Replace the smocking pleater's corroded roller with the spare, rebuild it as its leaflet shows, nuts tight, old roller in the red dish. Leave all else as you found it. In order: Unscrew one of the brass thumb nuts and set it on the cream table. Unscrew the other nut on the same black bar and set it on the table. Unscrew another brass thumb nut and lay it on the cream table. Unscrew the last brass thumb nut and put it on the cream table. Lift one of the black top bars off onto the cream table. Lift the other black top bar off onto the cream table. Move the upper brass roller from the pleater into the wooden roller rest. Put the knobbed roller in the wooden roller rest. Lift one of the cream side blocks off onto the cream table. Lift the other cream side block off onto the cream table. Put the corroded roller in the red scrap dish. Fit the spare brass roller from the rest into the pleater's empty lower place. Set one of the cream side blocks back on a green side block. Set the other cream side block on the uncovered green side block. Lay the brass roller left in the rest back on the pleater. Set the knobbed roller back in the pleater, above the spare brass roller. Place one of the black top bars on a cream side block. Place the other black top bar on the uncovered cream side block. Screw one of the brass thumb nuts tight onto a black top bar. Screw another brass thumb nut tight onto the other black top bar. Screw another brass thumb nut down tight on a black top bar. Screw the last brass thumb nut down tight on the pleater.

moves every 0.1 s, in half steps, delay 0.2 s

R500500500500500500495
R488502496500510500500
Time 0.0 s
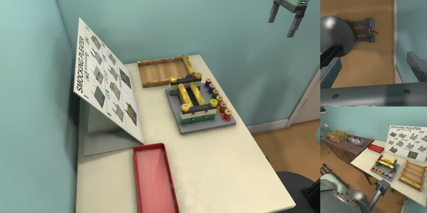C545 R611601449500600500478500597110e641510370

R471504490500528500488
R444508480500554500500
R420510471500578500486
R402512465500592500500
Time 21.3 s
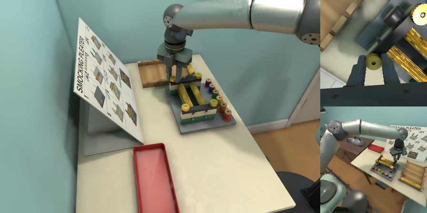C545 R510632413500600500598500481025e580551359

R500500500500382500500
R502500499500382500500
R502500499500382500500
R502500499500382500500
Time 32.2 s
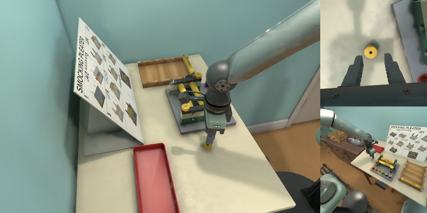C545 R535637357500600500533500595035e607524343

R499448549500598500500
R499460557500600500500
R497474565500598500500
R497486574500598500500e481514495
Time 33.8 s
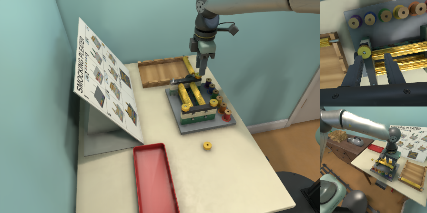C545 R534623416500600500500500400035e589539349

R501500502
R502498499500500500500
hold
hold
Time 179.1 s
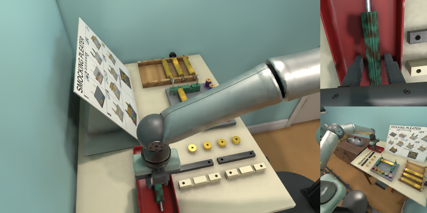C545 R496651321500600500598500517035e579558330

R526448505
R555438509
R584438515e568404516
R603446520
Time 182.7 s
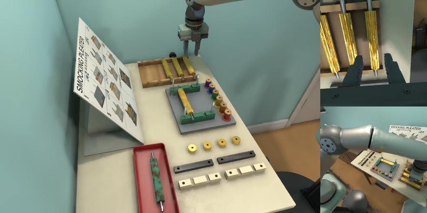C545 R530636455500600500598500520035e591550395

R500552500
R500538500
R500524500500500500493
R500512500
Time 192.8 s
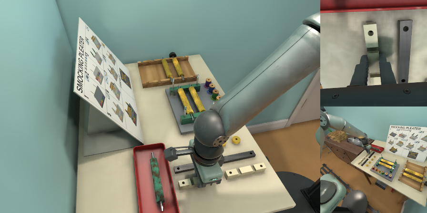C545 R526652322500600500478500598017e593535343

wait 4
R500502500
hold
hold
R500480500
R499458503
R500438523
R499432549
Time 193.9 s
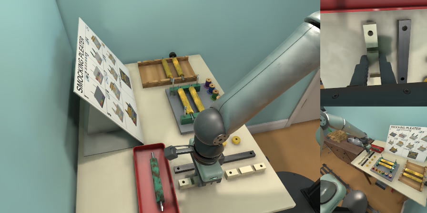C545 R526646323500600500478500598017e595533343

R499434580
R497442600
R497446609
R498446610
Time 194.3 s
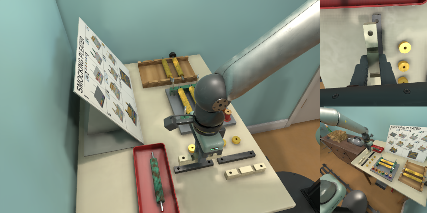C545 R525633339500600500478500598017e601527351

R498452610
R496458614
R496470619
R497480620
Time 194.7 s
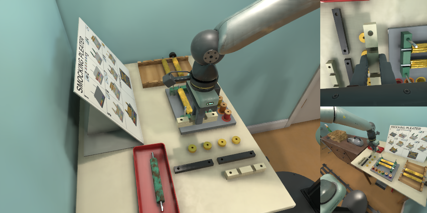C545 R525622367500600499478500598017e606524361

R497486620
R498490618
R498494606
R498494587
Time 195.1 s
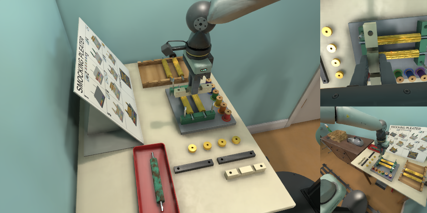C545 R524619390500600499478501598017e605526370

R499496561
R500496539
R500498523
R498500513
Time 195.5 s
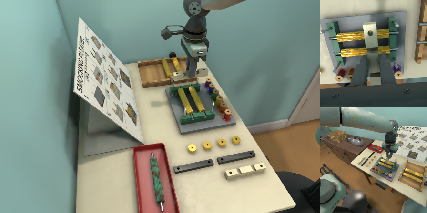C545 R524618404500600499478500598017e604528376

R499500505
hold
hold
hold
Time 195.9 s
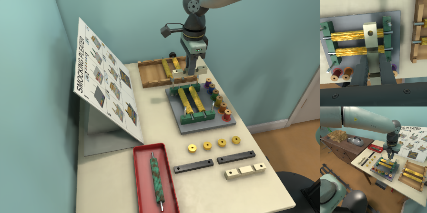C545 R524618406500600500478500598017e604528377

R497500511
R494502525
R492506537
R492512537
R495520526
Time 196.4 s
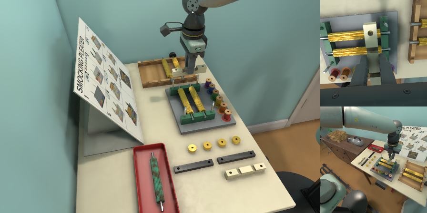C545 R523619410500600500478500598017e602530380

R497524514
R499524505
R501520502
R500518500
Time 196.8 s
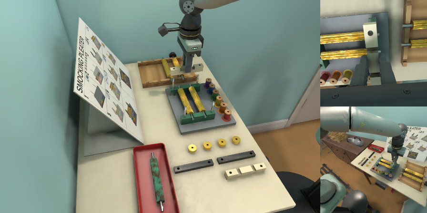C545 R522624415500600500478500598017e600533382

R500520500
R500520500
R500518500
R500518500
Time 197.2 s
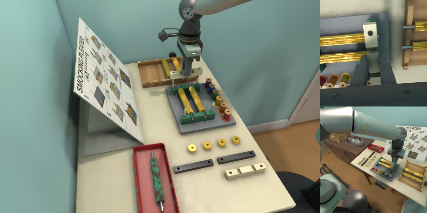C545 R522628415500600500478500598017e599535382

R500516500
R500508500
hold
hold
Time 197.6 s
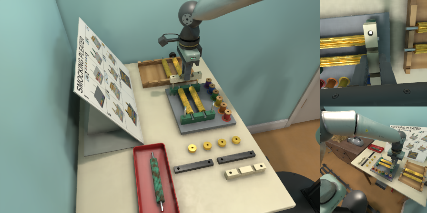C545 R522632415500600500478500598017e598536383

R500500500
R500504500
R500512500
R500520500
R500526500
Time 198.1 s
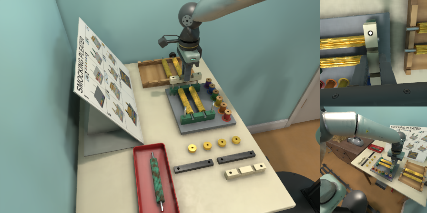C545 R522633415500600500478500598017e597536383

R500528500
R500522500
R500516500
hold
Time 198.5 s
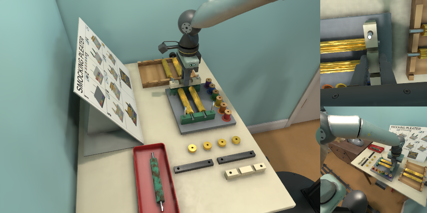C545 R522639415500600500478500598017e596538384

hold
hold
R500500500500500500517
hold
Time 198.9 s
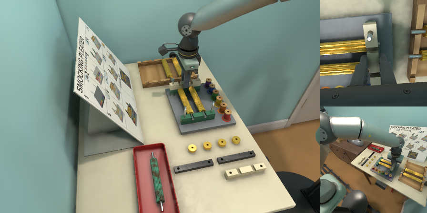C545 R522640415500600500478500598020e595538384

hold
hold
R500492500
R500474500
R500456500
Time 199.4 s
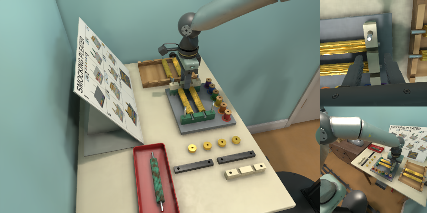C545 R522639415500600500478500598034e596538384

R500444500
R504442488
R516444467
R529458439
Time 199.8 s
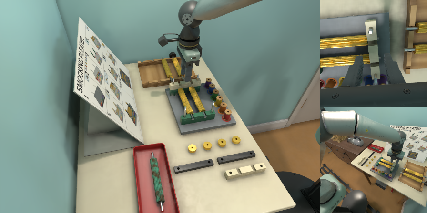C545 R522628414500600500478500598034e599534382

R539482414
R544498397
R546500393
R547500395
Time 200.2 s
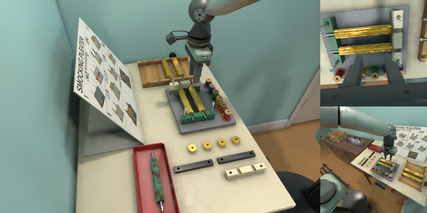C545 R530623397500600500478500598034e608524373

R547500395
R547506395
R545512396
R544522397
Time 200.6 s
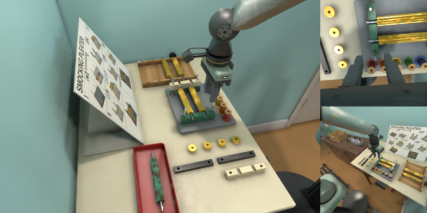C545 R542624371499600500478500598034e617517363

R545532399
R544538402
R542542403
R541542408
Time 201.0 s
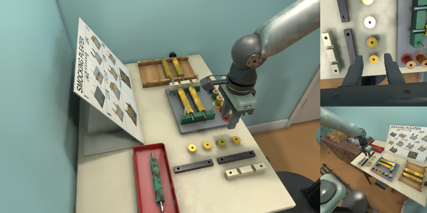C545 R550630351500600500478500598034e621515356

R539538416
R530530433
R520520455
R511512475
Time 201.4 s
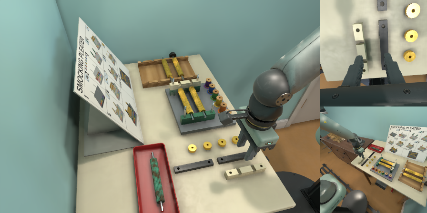C545 R558638333500600500478500598034e621515349

hold
hold
hold
hold
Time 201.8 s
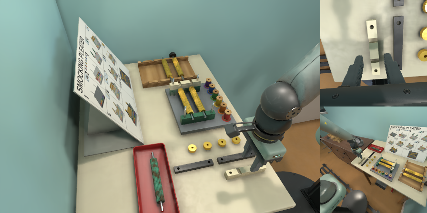C545 R560639330500600500478500598034e620516348

R500518500
R500536500
R500546500e466518502
R500546500
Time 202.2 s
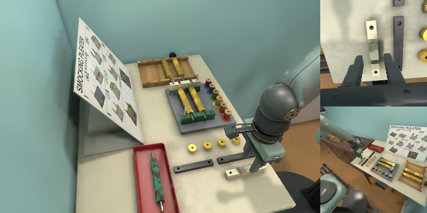C545 R560645330500600500478500598034e617517348

R498538501
R498524501500500500490
R500510500
R500502500
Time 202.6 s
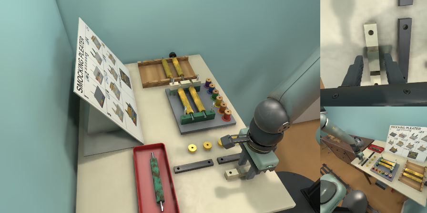C545 R560651330500600500478500598025e611520348

R500500500
R500500500500500500476
hold
hold
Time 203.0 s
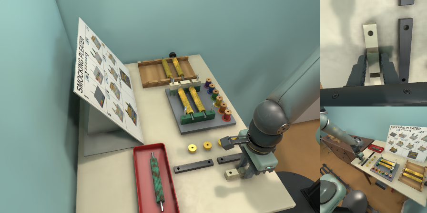C545 R560652330500600500478500598017e611521347

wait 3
R500478500
R498456504
R490442518
R475440536
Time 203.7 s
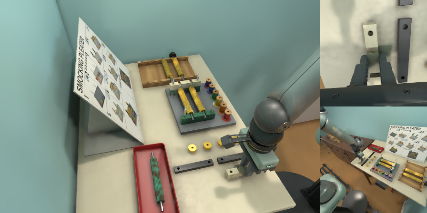C545 R560647330500600500478500598017e614519348

R459442557
R448448573
R442452583
R442452583
